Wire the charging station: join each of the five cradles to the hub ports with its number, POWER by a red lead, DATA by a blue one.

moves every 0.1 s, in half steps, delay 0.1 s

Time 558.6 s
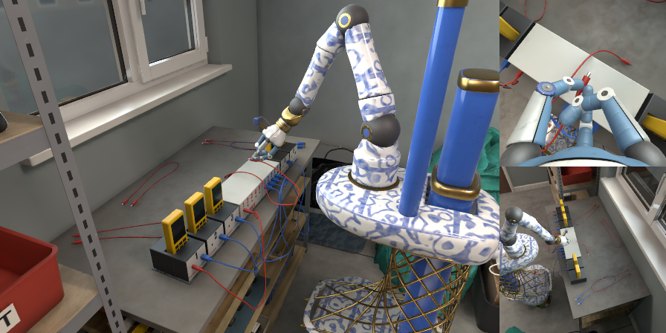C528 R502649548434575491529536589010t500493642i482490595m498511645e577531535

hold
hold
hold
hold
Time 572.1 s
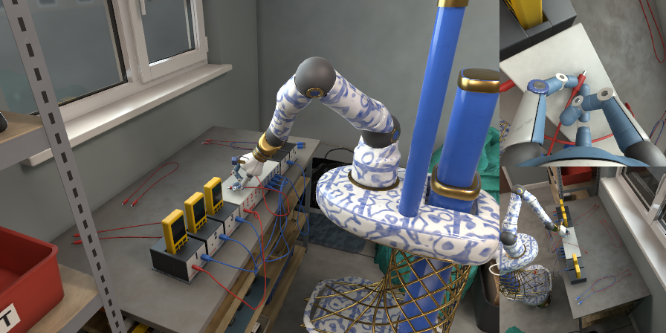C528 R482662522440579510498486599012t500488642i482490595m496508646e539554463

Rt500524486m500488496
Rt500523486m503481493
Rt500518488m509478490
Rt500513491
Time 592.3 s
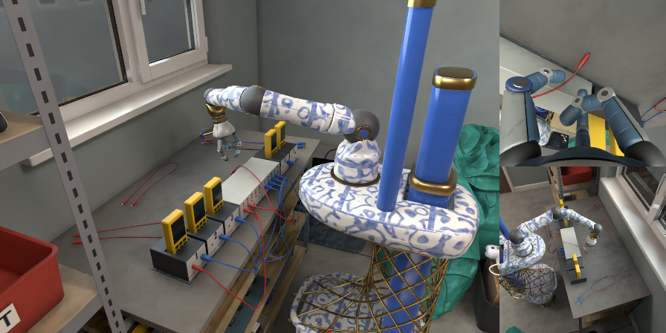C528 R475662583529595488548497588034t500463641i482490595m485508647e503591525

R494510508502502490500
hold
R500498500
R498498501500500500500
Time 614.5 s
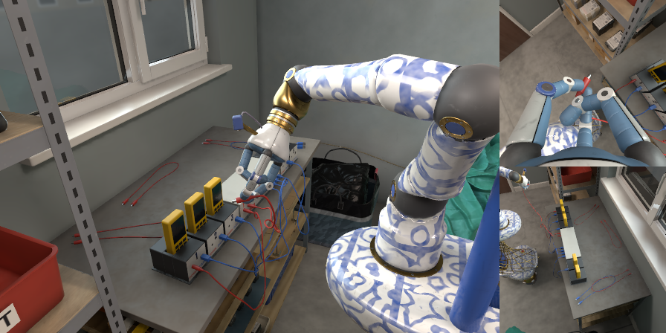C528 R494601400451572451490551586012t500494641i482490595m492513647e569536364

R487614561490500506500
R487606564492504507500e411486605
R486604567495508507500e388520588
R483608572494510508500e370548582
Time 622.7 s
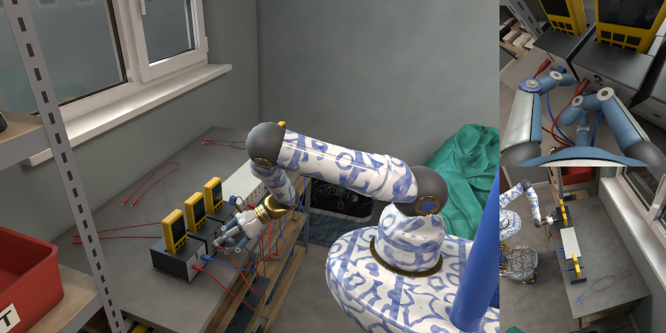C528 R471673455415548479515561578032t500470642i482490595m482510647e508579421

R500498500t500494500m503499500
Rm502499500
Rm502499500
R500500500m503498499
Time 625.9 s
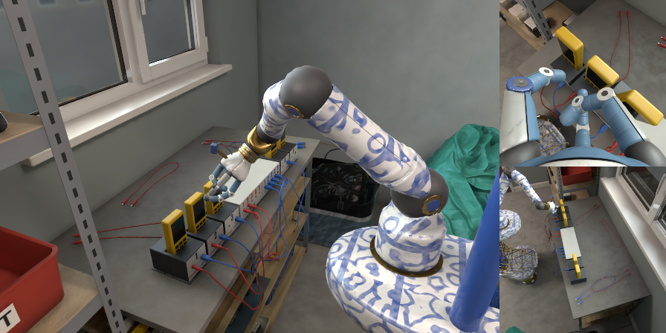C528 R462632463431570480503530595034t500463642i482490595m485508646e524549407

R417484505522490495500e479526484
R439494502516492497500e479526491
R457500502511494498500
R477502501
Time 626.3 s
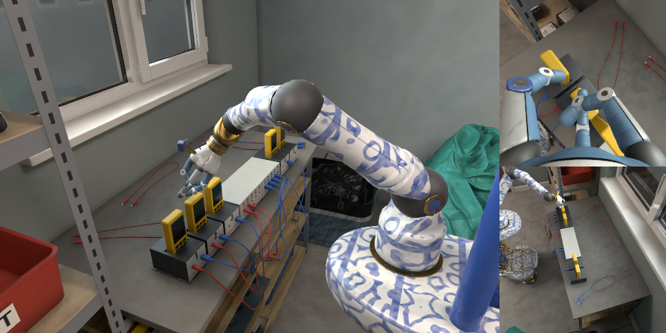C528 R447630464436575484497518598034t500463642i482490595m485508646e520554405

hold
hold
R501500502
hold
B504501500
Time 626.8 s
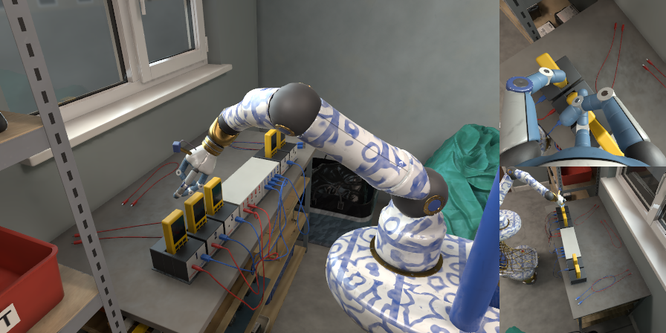C528 R446630464435575485497517598034t500463642i482490595m485508646e520554405

R500500500 B510501500
B517502500
B523503500
B529505500
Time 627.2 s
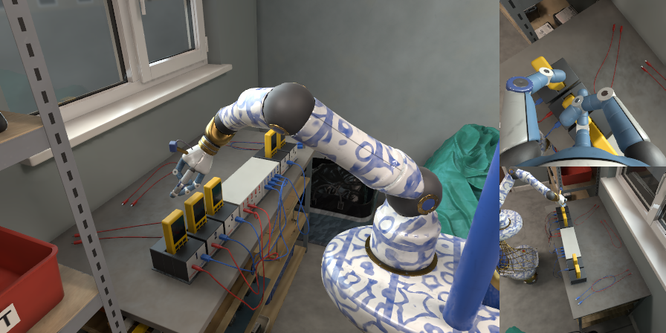C528 R442630466435575485497518598034t500463642i482490595m485508646e514554407

B534505500
B538506500
B540506500
B541506500
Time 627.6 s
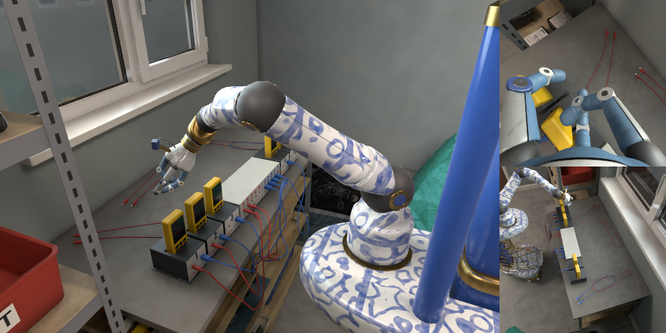C528 R427630471435575485497518598034t500463642i482490595m485508646e498554413

B541506500
B539506500
B536505500
B533505500
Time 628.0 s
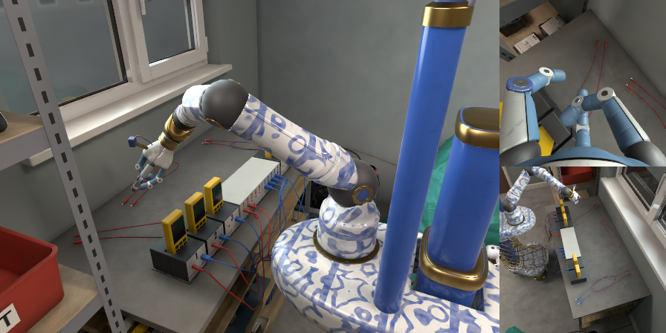C528 R410630477435575485497518598034t500463642i482490595m485508646e482554418

B528504500
B522503500
B515502500
B508501500
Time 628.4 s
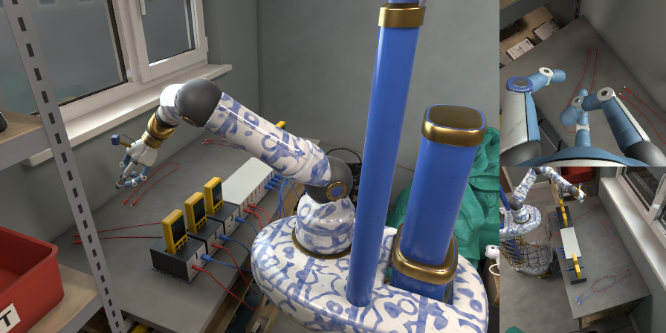C528 R399630481435575485497518598034t500463642i482490595m485508646e472554422

hold
hold
hold
hold
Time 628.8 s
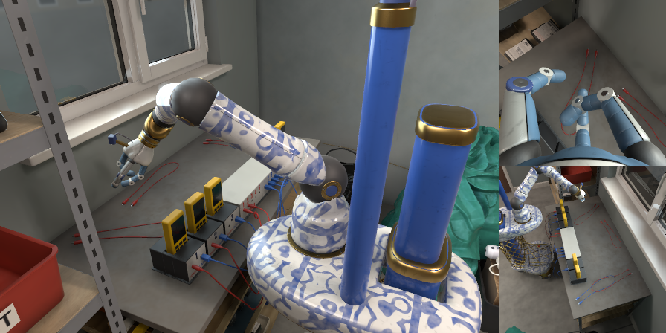C528 R398630481435575485497518598034t500463642i482490595m485508646e472554422

R486518499504498499500
R469536498509494498500
R448556500513492497500
R436568502517490498500
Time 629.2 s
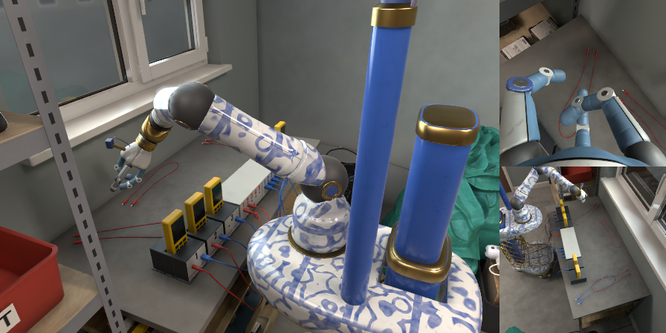C528 R393635481437576486495513599034t500463642i482490595m485508646e468560422

R429576503520488499500e460576505
R426582503520488499500e461584507
R425584501520490501500e467584510
R429580503521490503500e472582513
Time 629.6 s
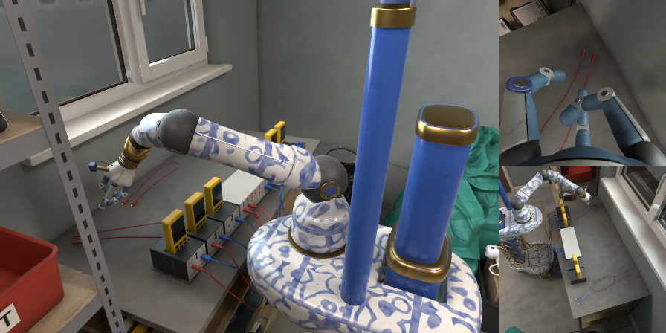C528 R378652482440579492486500599034t500463642i482490595m485508646e459578425

R439568502518492503500
R452554502513494502500
R464538502510494502500
R473528499508496503500
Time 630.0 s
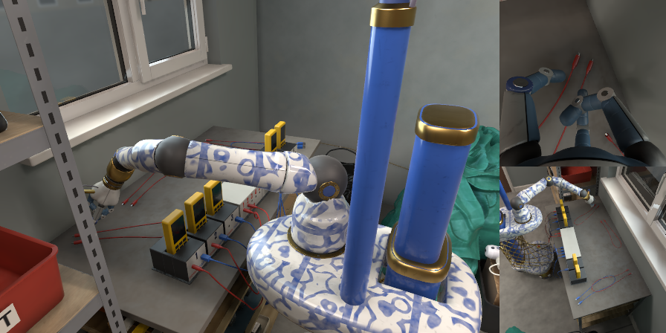C528 R365666482440580497480488597034t500463642i482490595m485508646e456591429

R487514500
R497504500
hold
hold
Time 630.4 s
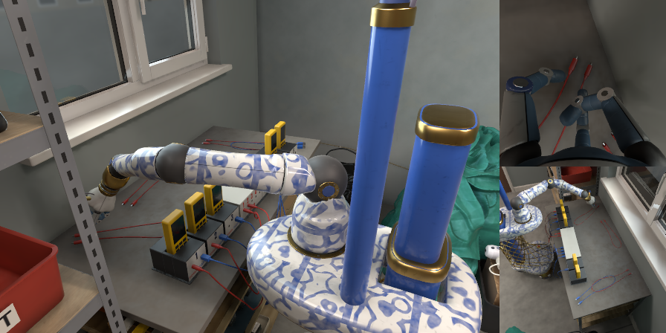C528 R363669482439579499479485597034t500463642i482490595m485508646e456593429

Rm511494498
hold
hold
hold
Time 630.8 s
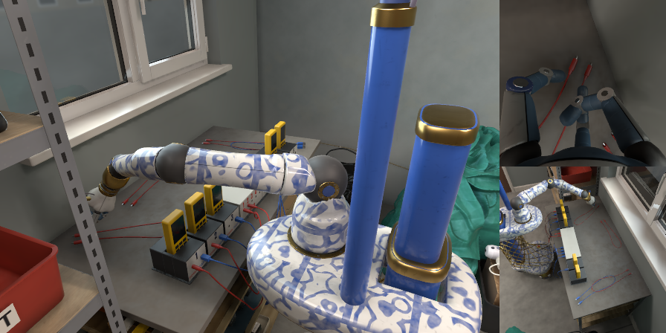C528 R363669482438579499479485597027t500463642i482490595m495503645e456593429

hold
hold
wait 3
R486512496502498499500
R471524494
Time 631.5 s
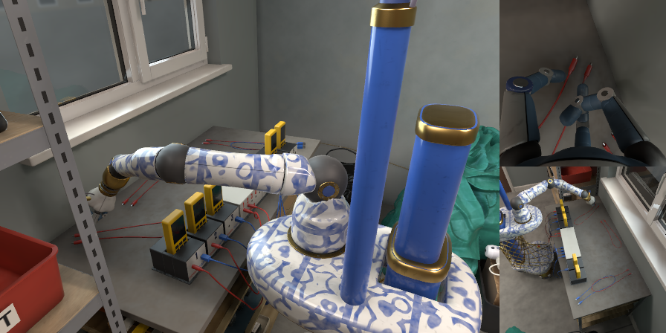C528 R362670482439579499479485597026t500463642i482490595m496502644e456594430

R461532491500496500500
R464534492
R476534494
R489528496
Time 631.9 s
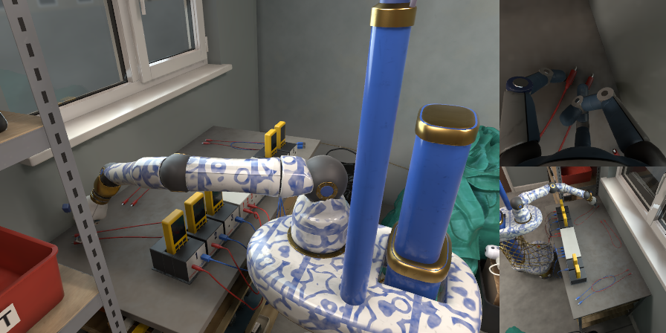C528 R354677481439579498477485596026t500463642i482490595m496502644e456604436

R496522498
R500516500
R500512500
R500508500
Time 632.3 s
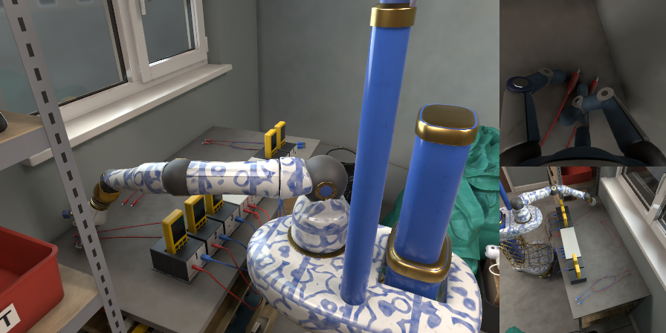C528 R354681480439579498477485596026t500463642i482490595m496502644e456607437

R500504500
Rt500500499
Rt500501497
hold
R500500500
hold
R500500500
hold
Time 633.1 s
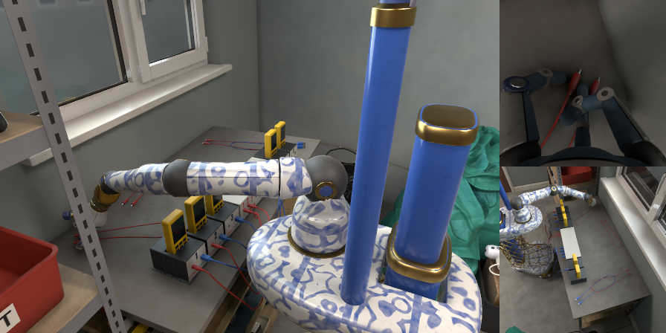C528 R354682480439579498477485596025t500464639i482490595m496502644e456607438

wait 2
Rt500519499
Rt500514504
Rt500514503
Rt500516500
Rt500519497
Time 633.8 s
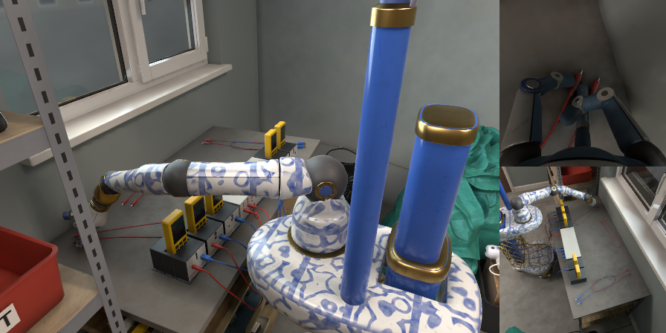C528 R354682480439579498477485596015t500480642i482490595m496503644e456607438

Rt500521492m500498499
Rt500524486m502492497
Rt500524486m504484494
Rt500521487m508479491
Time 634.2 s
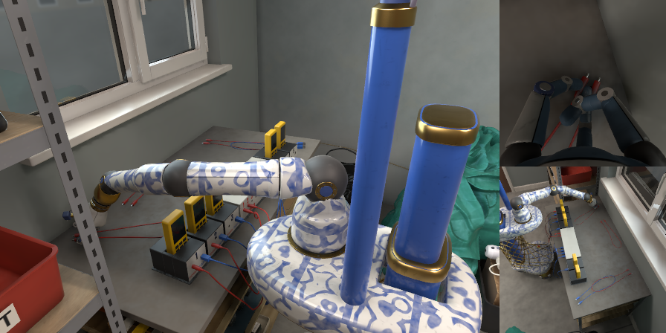C528 R354682480439579498477485596012t500493641i482490595m494513647e456607438

Rt500516489m510477489
Rt500510493
hold
hold
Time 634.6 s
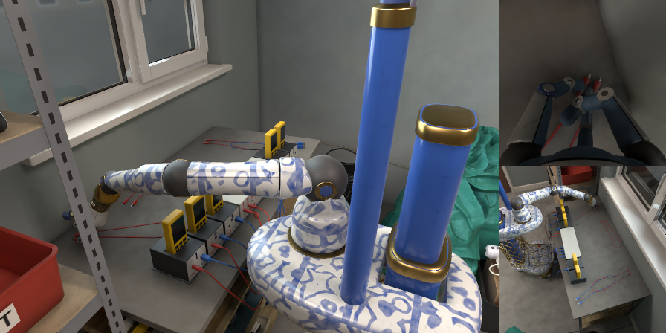C528 R354682480439579498477485596011t500494642i482490595m496513646e456607438

hold
Rt500493500m503493498
Rt500488499m499500500
Rt500487500m499501500
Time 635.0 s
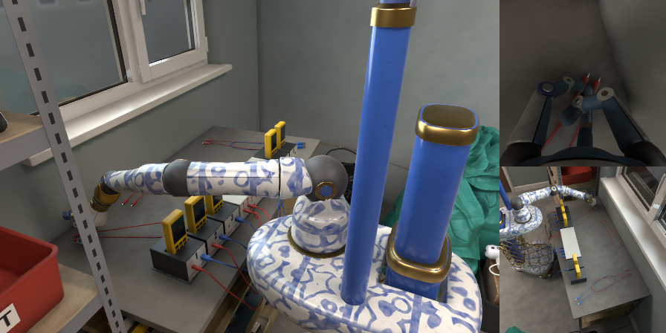C528 R354682480439579498477485596012t500489643i482490595m497510645e456607438

Rt500487500
Rt500487499
Rt500486499
Rt500486500
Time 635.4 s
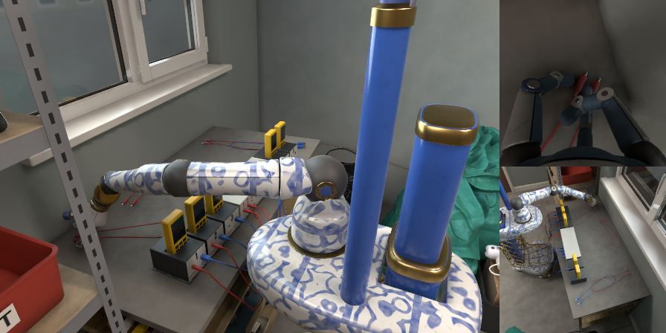C528 R354682480439579498477485596025t500472642i482490595m496512645e456607438

Rt500491499
Rt500491497
Rt500490496
hold
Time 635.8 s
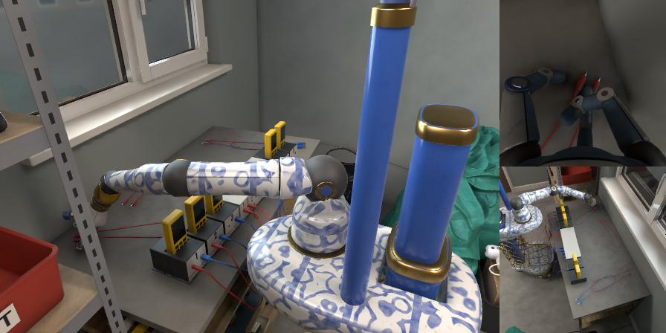C528 R354682480439579498477485596033t500460639i482490595m496512645e456607438

Rt500503500
Rt500503503m500490499
Rt500508503
hold
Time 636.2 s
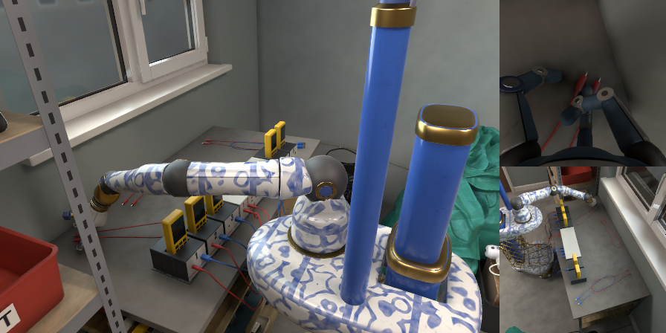C528 R354682480439579498477485596031t500459640i482490595m495507645e456607438

Rt500510499m501497499
Rt500510496
hold
hold
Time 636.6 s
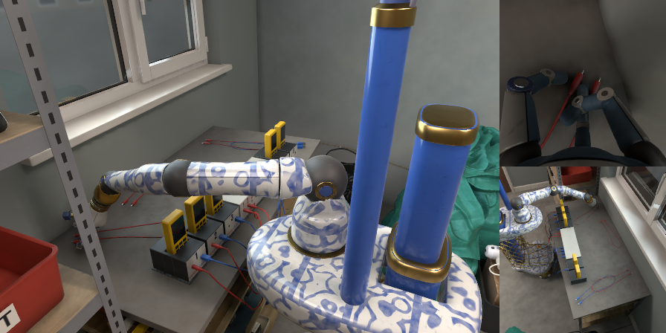C528 R354682480439579498477485596021t500470638i482490595m496502644e456607438

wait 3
Rt500496502
Rt500493503
Rt500493503
Rt500495502
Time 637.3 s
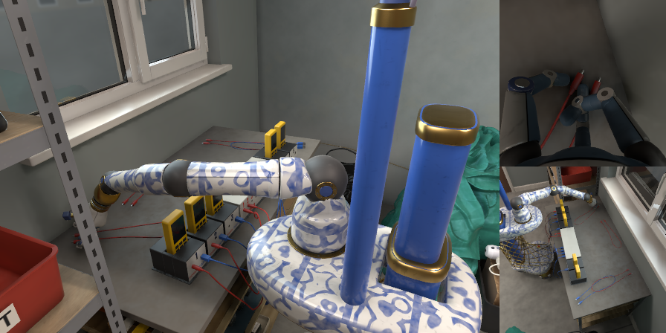C528 R354682480439579498477485596023t500467639i482490595m496502644e456607438

Rt500497502
hold
hold
Rt500501498
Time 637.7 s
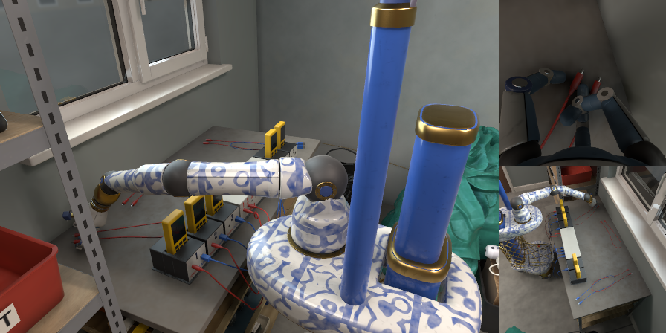C528 R354682480439579498477485596025t500464641i482490595m496502644e456607438

hold
Rt500500499
hold
hold
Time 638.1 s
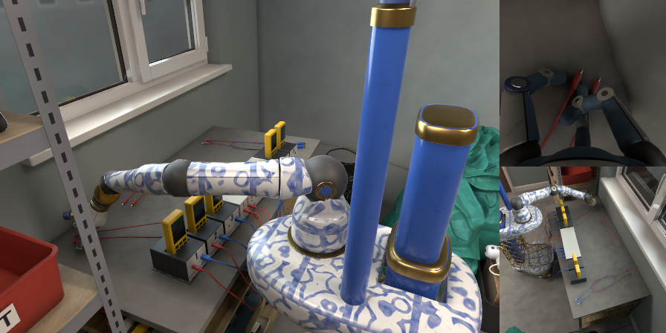C528 R354682480439579498477485596025t500464639i482490595m496502644e456607438

R500500500
R500502500
hold
hold
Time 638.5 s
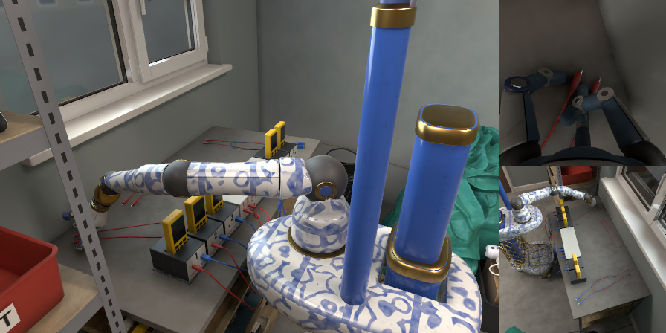C528 R354682480439579498477485596025t500464639i482490595m496502644e456607438

hold
Rt500511500
Rt500513499
hold
hold
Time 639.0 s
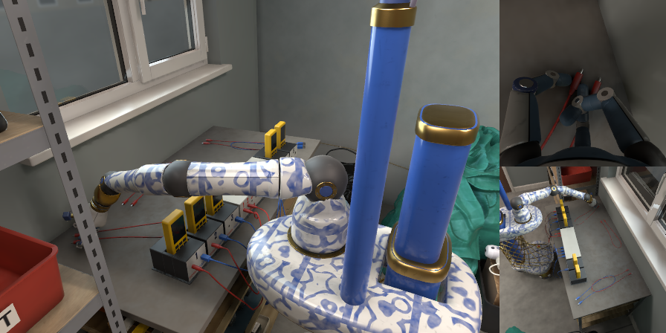C528 R354682480439579498477485596017t500476639i482490595m496502644e456607438

Rt500501500
hold
Rm499500501
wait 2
Rt500515501m499501501
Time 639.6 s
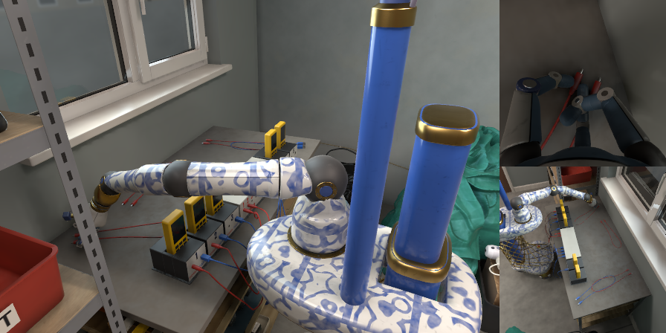C528 R354682480439579498477485596016t500477639i482490595m496502644e456607438

hold
Rt500516500
Rt500519495m499495498
Rt500522490m500489496
